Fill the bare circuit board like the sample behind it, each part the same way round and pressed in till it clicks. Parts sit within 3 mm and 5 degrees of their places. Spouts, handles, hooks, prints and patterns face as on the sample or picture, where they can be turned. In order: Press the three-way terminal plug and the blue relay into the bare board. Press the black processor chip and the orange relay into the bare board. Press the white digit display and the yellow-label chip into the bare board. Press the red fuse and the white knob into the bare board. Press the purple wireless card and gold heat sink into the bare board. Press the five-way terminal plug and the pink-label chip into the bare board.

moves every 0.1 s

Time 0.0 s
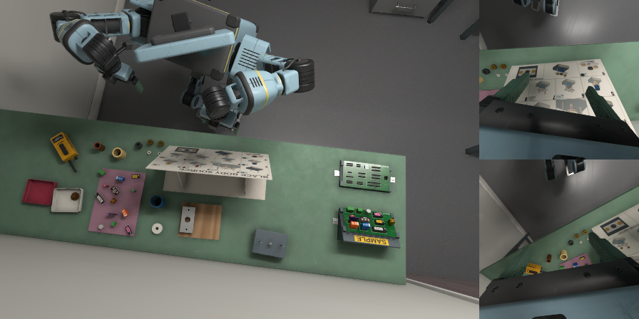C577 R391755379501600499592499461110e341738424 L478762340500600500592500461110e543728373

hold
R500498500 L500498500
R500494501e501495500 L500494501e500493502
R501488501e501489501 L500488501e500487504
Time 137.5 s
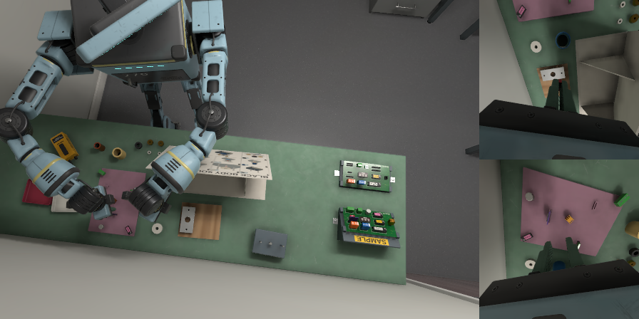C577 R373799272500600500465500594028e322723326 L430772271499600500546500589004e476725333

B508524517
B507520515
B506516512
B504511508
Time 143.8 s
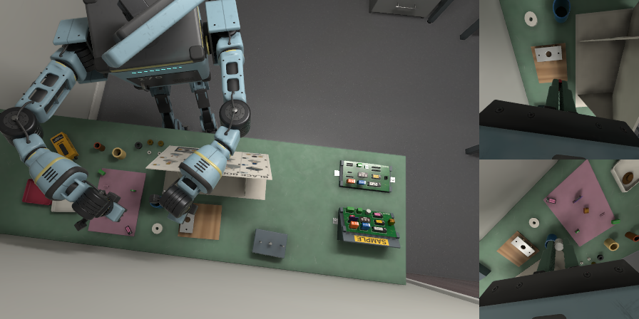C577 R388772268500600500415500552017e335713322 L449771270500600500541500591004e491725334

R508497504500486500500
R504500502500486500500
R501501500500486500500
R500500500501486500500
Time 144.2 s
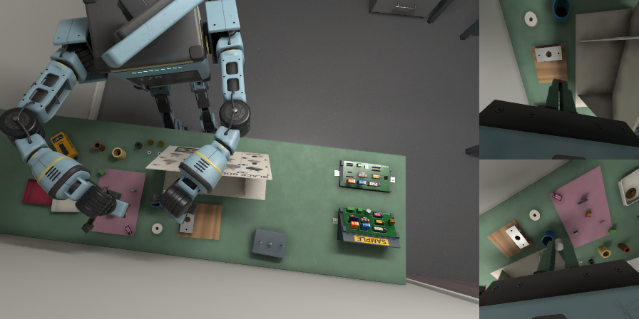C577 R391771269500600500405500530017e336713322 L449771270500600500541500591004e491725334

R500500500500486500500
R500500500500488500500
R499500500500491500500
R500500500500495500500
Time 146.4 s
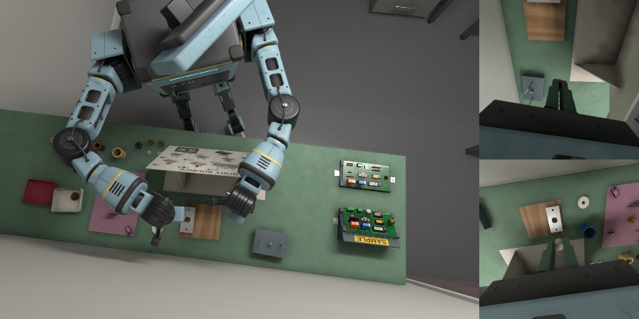C577 R440771261500600500400500501017e379714306 L497771270500600500529500596004e531725339

B513536524
R500500500 B513537525
B514538525
B514539525
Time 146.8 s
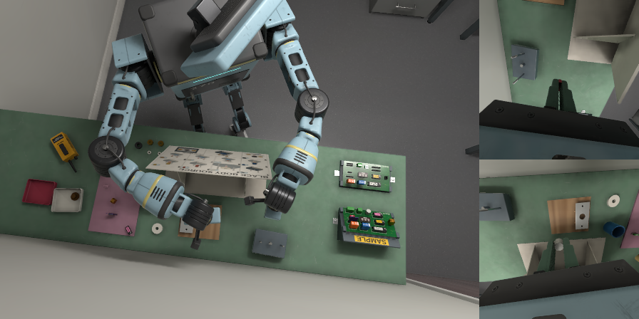C577 R465771260500600500400500494017e404714300 L521771272500600500522500598004e554725344

B514540526
B515540527
B515540527
B515540526
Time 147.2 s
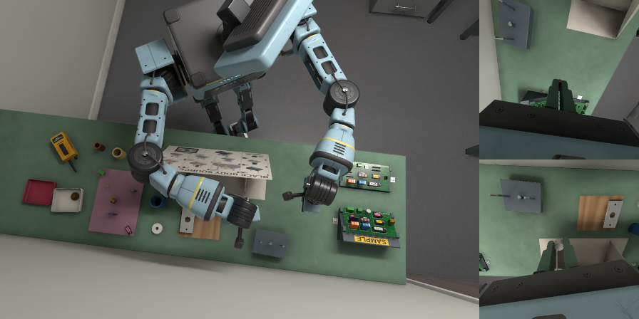C577 R499771261500600500401500485017e432714296 L554771278499600500513500599004e577725352

B514540526
B514539526
B514538525
B514537524
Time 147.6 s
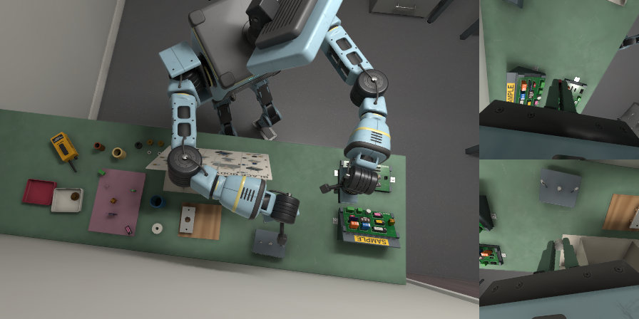C577 R529771265500600500403500477017e459714294 L583771286499600500506500600004e600725361

B513536523
B513535523
B512533522
B511531521
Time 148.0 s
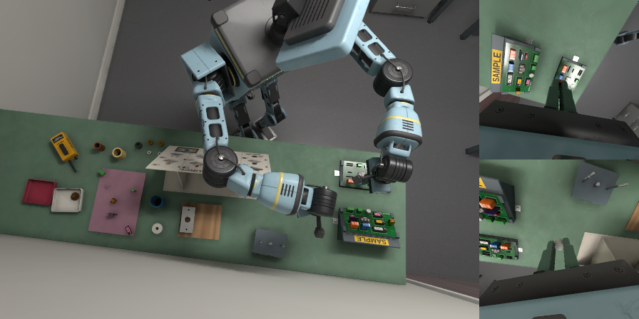C577 R552771269500600500404500471017e483714294 L605771293499600500499500600004e619725371

B511529519
B510526518
B509524516
B508522514
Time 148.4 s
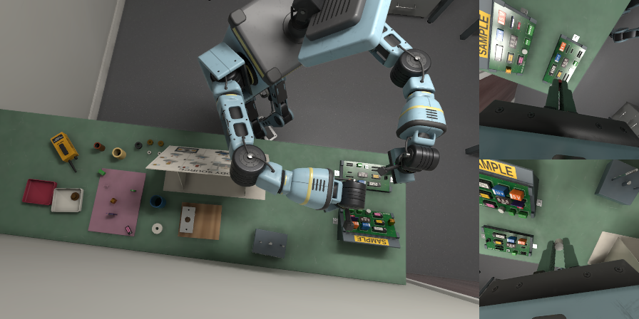C577 R573771274500600500406500466017e502714295 L624771301499600500494500600004e634725379

B508520513
B507517511
B505514509
B504510507
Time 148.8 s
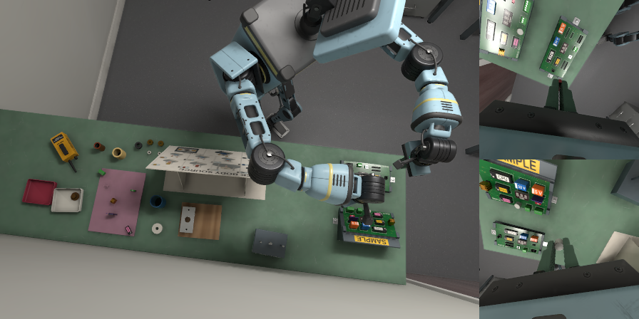C577 R588771278500600500407500462017e514714296 L638772308499600500490500599004e643725385

B503508506
B502505504
hold
hold
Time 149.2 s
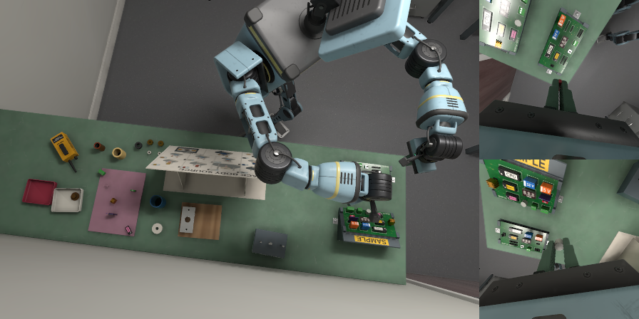C577 R593771280500600500408500461017e518714297 L642771310499600500489500599004e646725387

hold
R501500502500498500500 L502500502
R505500504500495500500 L507500505500501500500
R509500508500491500500 L513500510500503500500
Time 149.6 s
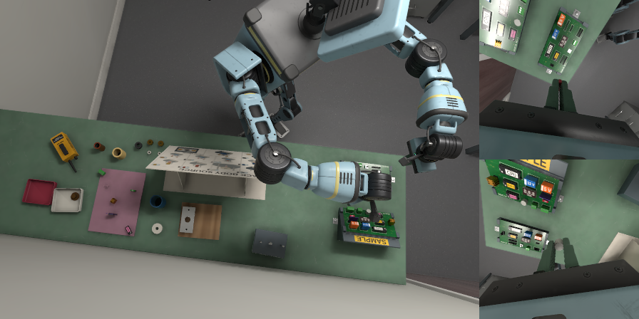C577 R592771280500600500409500459017e519714297 L642771310500600500489500599004e647725388

R512500511500487500500 L518500515500504500500
R516500516500485500500 L524500520500504500500
R519500519500485500500 L528500524500504500500
R522501521500484500500 L532501526500504500500
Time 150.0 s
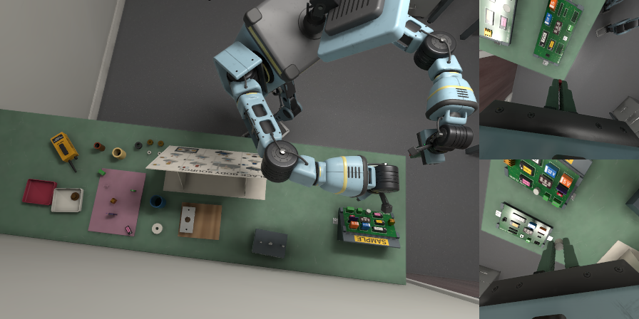C577 R599771286500600500420500440017e524715298 L652771319500600500495500600004e656725396

R523502522501484500500 L534502528500505500500
R523505522501484500500 L534507528501505500500
R523511522500484500500 L534513528501504500500
R523520522500484499500 L533522528500504500500
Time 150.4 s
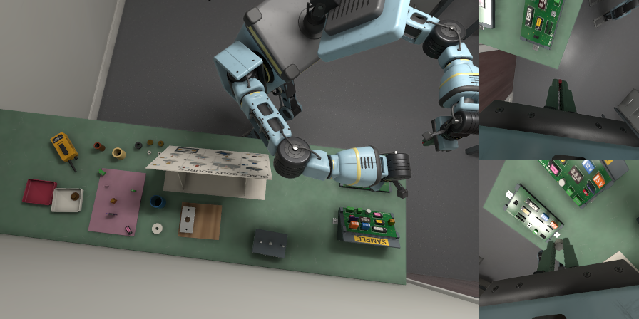C577 R608773295500600500435500424017e534717302 L665773329500600500502500600004e666727408

R523526522500485499500 L532527527500504500500
R522534522500484500500 L528529523500504500500
R522540522500484500500 L523527518500504500500
R522543521500484499500 L516520513500504500500
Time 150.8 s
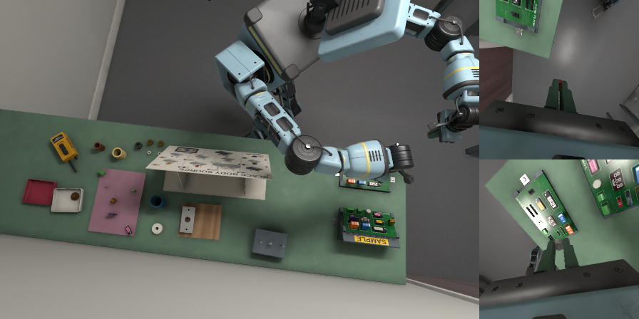C577 R619788306500600500458500409017e544725306 L679786341500600500509500600004e672734418

R521543520500485499500 L510513508
R518542519500484500500 L505507504500501499500
R515540515500485500500
R511533510500488499500 L500499500500500500500
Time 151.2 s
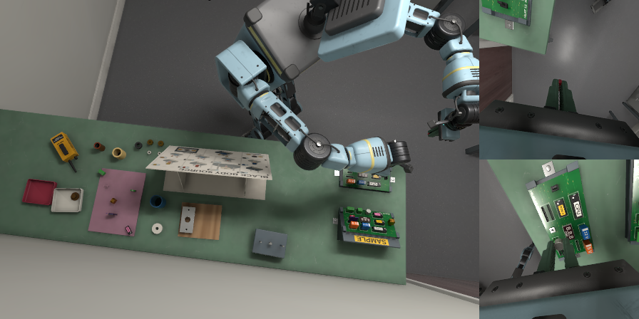C577 R627804313500600500477500403017e553736311 L682790343500600500511500599004e673735420

R507526507500492499500
R504517504500496500500
R501510501500498500500 L500500500
R500504500
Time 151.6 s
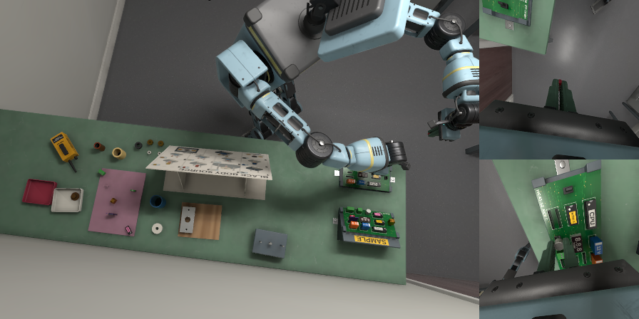C577 R630814315501600500488500401017e555742314 L682790343500600500511500599004e673735420

hold
hold
R500501501
R501503501
R501504501
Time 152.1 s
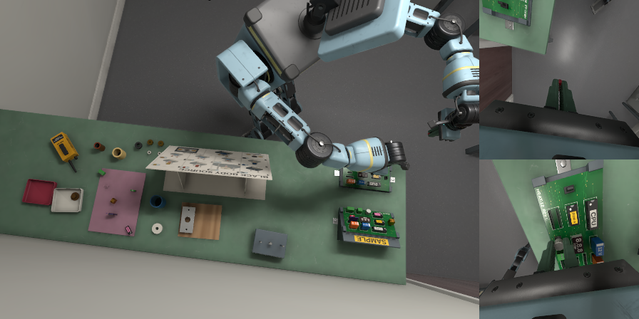C577 R630815315501600500488500401017e555742314 L682790343500600500511500599004e673735420

R500504500
R500505500
R499507499
hold
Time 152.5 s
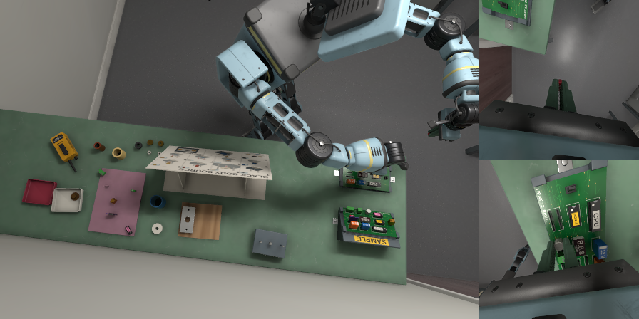C577 R630818315501600500488500401017e556743314 L682790343500600500511500599004e673735420

hold
hold
R499508500
R498514500500500501500
R497519500
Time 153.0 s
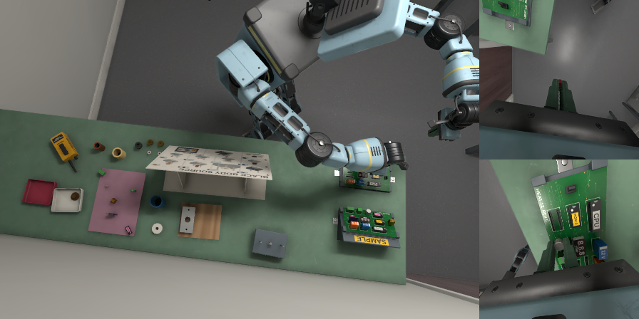C577 R630818315501600500488500401017e556744314 L682790343500600500511500599004e673735420

R496523500500500502500
R497521500
R497515500501500502500
hold
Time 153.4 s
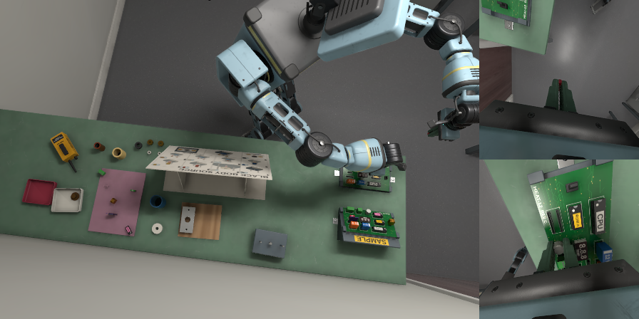C577 R630821316500600500488500401017e556745315 L682790343500600500511500599004e673736420

hold
R498506500500500501500
R499501500500500500510e500496499
R499500500500500500506
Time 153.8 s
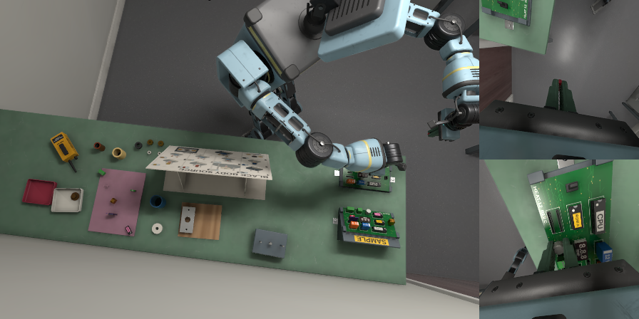C577 R630821315500600500488500401024e556745315 L682790343500600500511500599004e673736420

hold
R500500500
hold
hold
hold
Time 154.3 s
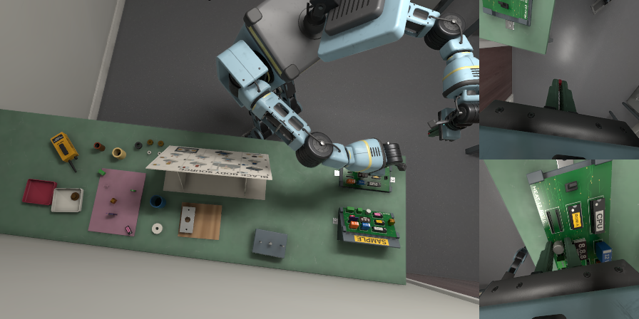C577 R629821315500600500488500401023e556744315 L682790343500600500511500599004e673735420

hold
R500491500
R500482500
R501479499
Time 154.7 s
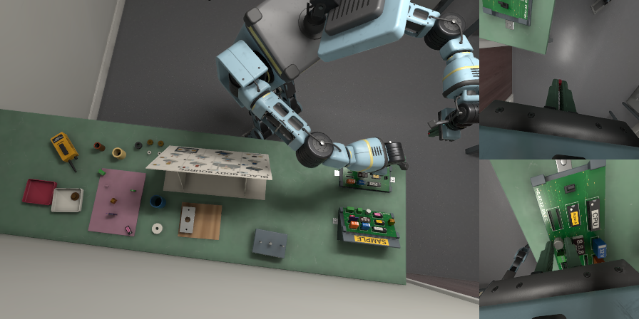C577 R630816315501600500488500401023e556742314 L682790343500600500511500599004e673735420

R500484500
R500492501
hold
R500500500
R500500500500500500478
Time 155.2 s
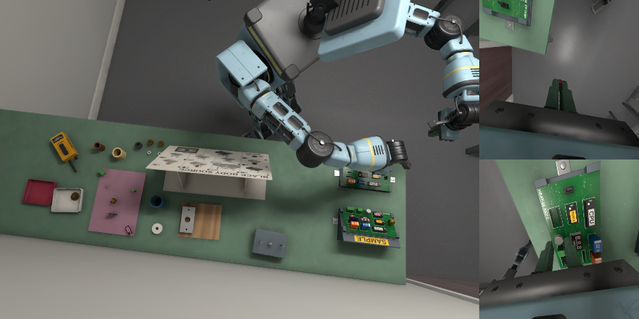C577 R630812315500600500488500401023e555740314 L682790343500600500511500599004e673735420

hold
hold
hold
hold
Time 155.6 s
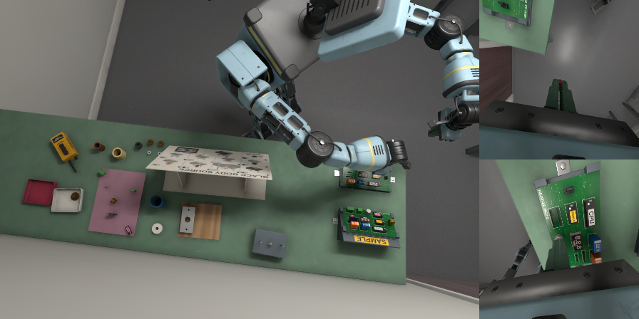C577 R630812315500600500488500401000e555739314 L682790343500600500511500599004e673735420

R500502500
R500504500
R500506500
R500507500
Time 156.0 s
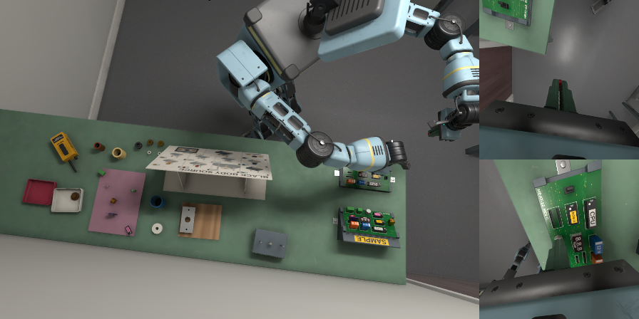C577 R630814315500600500488500401000e555740314 L682790343500600500511500599004e673735420

R500511500
R499514500500500501500
R498519500
R497524500
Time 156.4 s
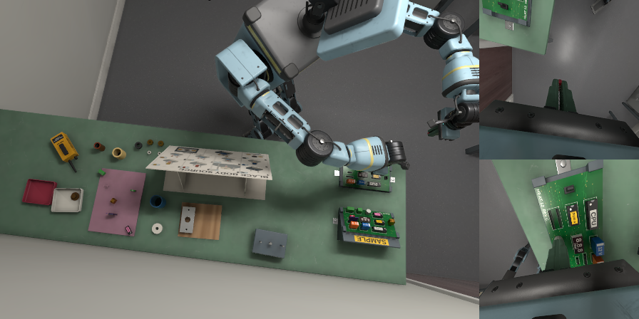C577 R630815315501600500488500401000e556741315 L682790344500600500511500599004e673735420

R497524500
R497524500501500502500
hold
hold
R498518500
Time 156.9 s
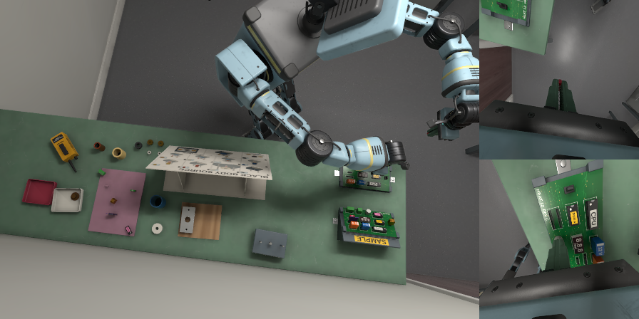C577 R630815315501600500488500401000e556742315 L682790344500600500511500599004e673736420

R498512500501500501500
R499505500
R500499500500500500500
R500496500
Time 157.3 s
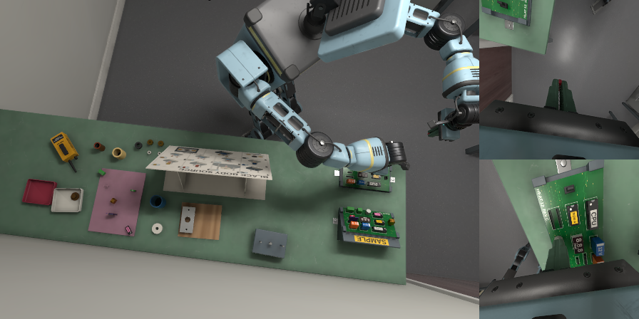C577 R630815315500600501488501401000e556741314 L682790343500600500511500599004e673736420

R500495500
R500497500
R500499500
hold
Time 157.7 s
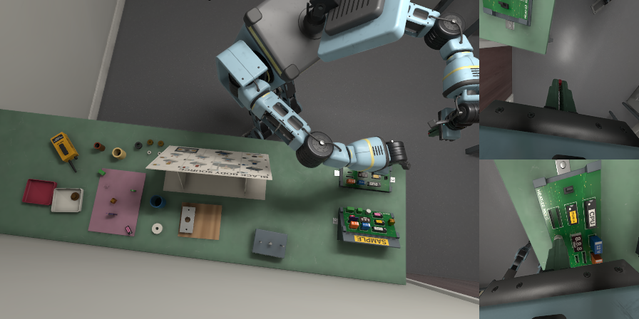C577 R630814315500600500488500401000e555740314 L682790343500600500511500599004e673735420

hold
R499498500500501500500 L497501499
R497495498500503500500 L494501498
R492490495500506500500 L490501495
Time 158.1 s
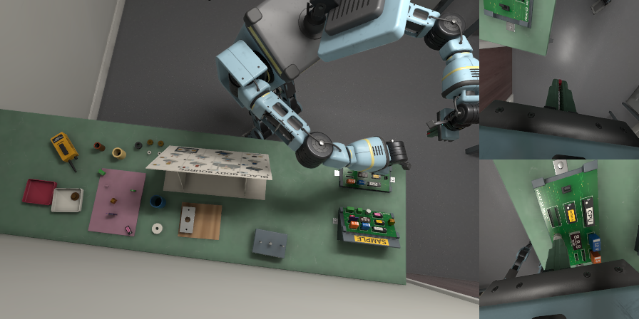C577 R629812315501600500485500401000e555739313 L681790343500600500511500599004e673735420

R488485492500509500500 L485501493
R483478489500511500500 L479501490
R478473486500512500500 L474501488500501500500
R473468483500513500500 L470500486
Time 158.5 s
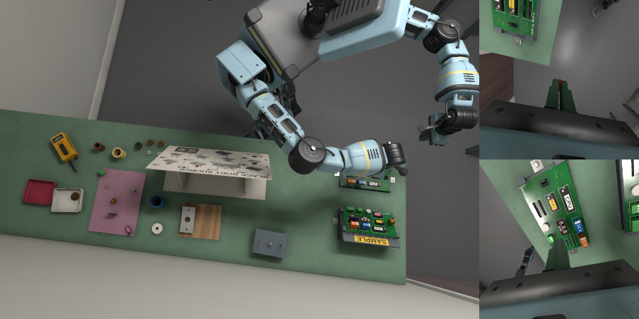C577 R621801310501600500468500405000e547733307 L671790338500600500512500599004e671735417

R469465481501514500518 L467500485
R468463480501514501500e467473485 L465500484e490496483
R468463479500514501500 L464501484
R468464480500514501500 L466500484500500501500
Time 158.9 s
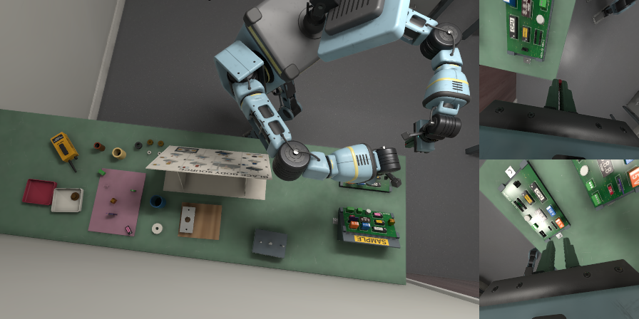C577 R607785301501600500449500414018e533722300 L656790331500600500512500599004e667734409

R467468480500514501500 L466502485
R468473480500513500500 L466501485
R468477479500513500500 L465501484500501500500
R468484480500513501500 L466501484
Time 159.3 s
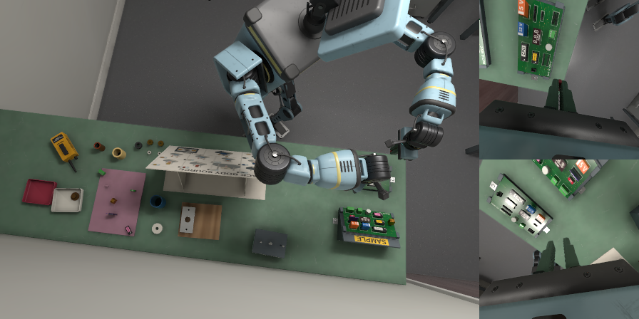C577 R593773293501600500433500426018e518715296 L641790325500600500513500599004e661735401

R468489480500514501500 L466502484
R467495480500514500500 L465506484
R468498480500514500500 L465511484
R470500481500513501500e475499498 L466517484
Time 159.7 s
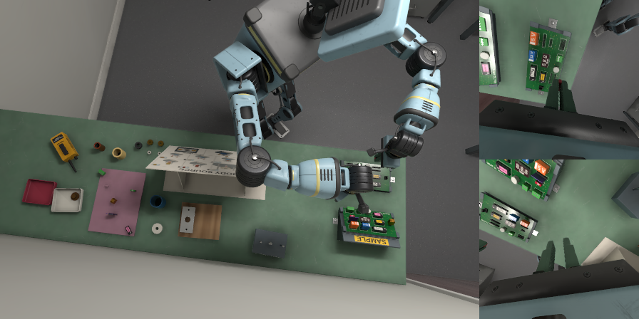C577 R579771284501600500419500442018e504715294 L626793318500600500513500599004e653736392

R473500483500513501500e478499499 L468522485
R478500486500514500500e480499500 L472529487
R483500489500514500500 L476531489
R488500492500513500500 L480532491500501500500
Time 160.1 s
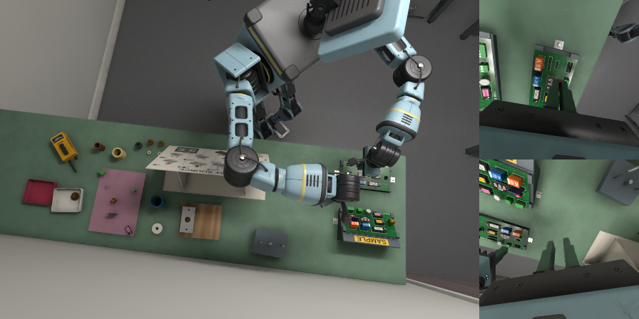C577 R570771279501600500409501460018e496714294 L614805312499600500513500599004e644742385

R492501495500513501500 L486531494
R496500498500513500500 L491526496
R499500500500511500500 L496520498
R500500500500508500500 L499513499
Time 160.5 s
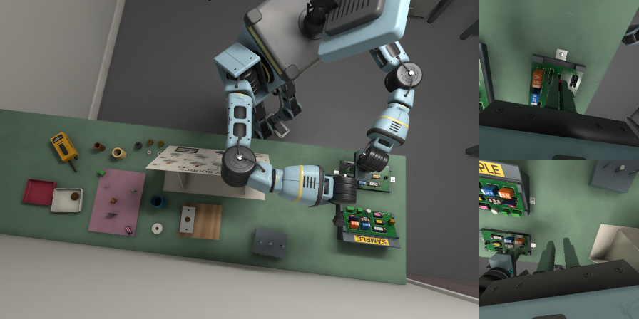C577 R568771278500600500403500476018e494714294 L610816311499600500513500599004e639749382

R501500500500505500500 L500508500
L500503500
hold
hold
L500501500
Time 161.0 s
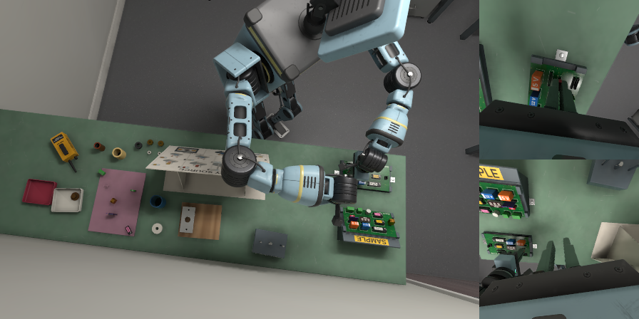C577 R568771278500600500402500479018e494714294 L610817311499600500513500599004e639750382

L500502500
L500503500
L500504500
L500506500
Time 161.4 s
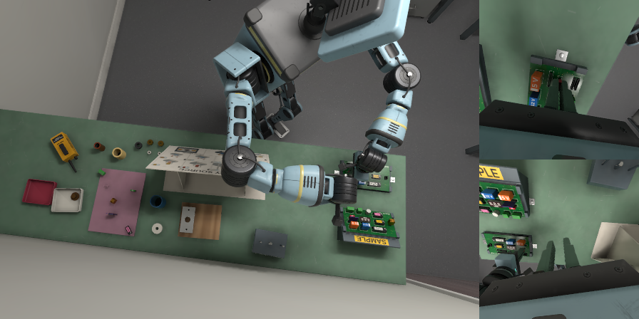C577 R568771278500600500402500479018e494714294 L610818311499600500513500599004e639750382

L500509501
hold
R500501499
L500508501
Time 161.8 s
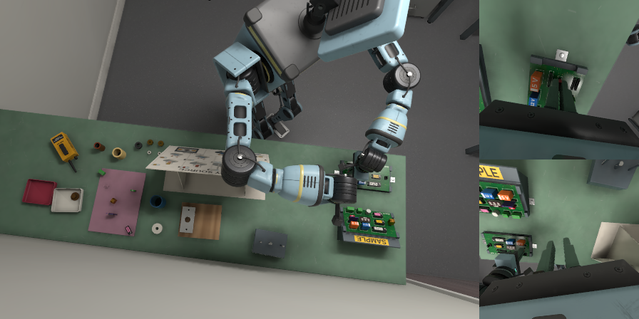C577 R568772278500600500402500479018e494714294 L610818311499600500513501599004e639750382

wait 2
L500510501
L500513501
L500516502501500500500
L501517502
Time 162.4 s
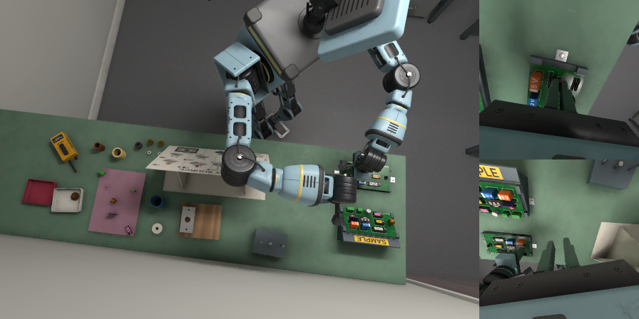C577 R568771278500600500402500479018e494714294 L610819311500600499513501599004e639751382

L501516502
L501515502
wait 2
L500510501
L500505501
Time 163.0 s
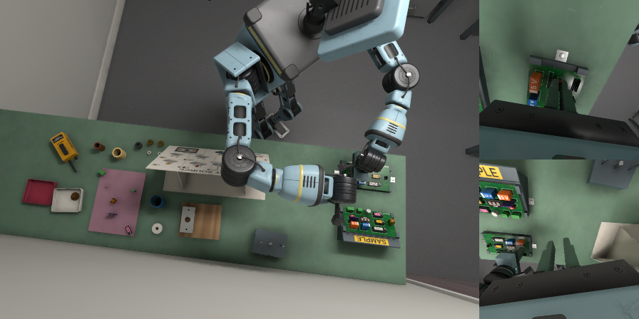C577 R568772278500600500402500479018e494714294 L610819311500600500513500599004e639751382

L500502500500500500500
L499500500
L499499500
hold
hold
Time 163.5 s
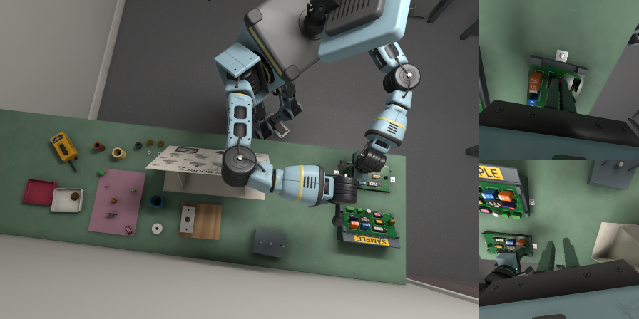C577 R568771278500600500402500479018e494714294 L610819311500600500513500599004e639751382

L499499500500500500510
L499499500500500500506
R500501500500501500500 L500499500
R500501500500504500500 L501497500
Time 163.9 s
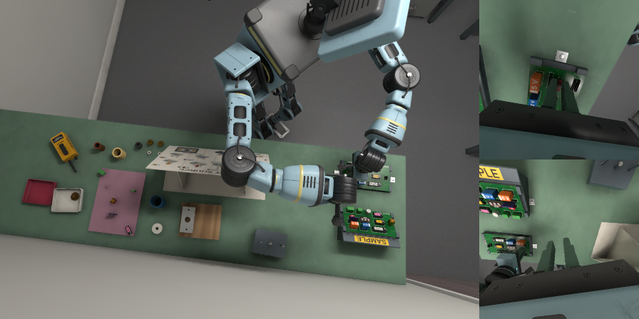C577 R568771278500600500402501480018e494714294 L610819311500600499513501599010e639751382

R500501500500507500500 L501492500
R500500500500514500500 L504483499500497501500
R500500500500520500500 L509473498500494501500
R500500500500525500500 L518463496500489500500
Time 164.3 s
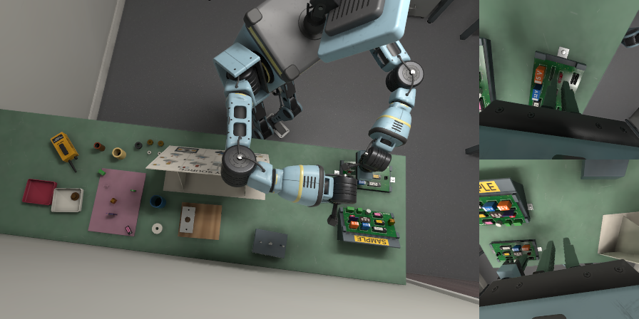C577 R568771278500600500400500495018e494714294 L611813310499600499510501599010e641747382

R500501500500528500500 L525458494500485500514
R500501500499530500500e502493501 L528454493501483500500
R500501500499530500500 L526453494501483500500
R500500500500529500500 L518453496500483500500
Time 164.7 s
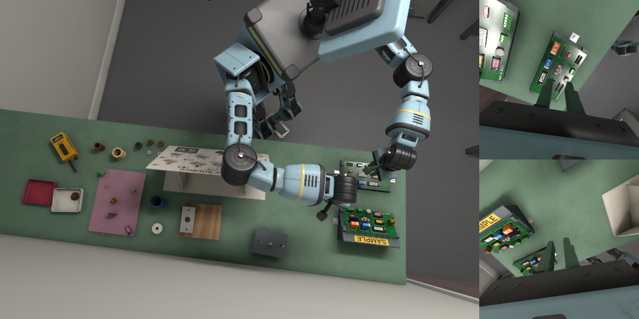C577 R568771278500600499409501542018e494712295 L623792307499600500485500599024e642736383

R500501500500529500500 L510455498500483500500
R500500500500527500500 L504462499500483499500
R500500500500523500500 L501469499500484500500
R500500500500517500500 L500479500500488500500
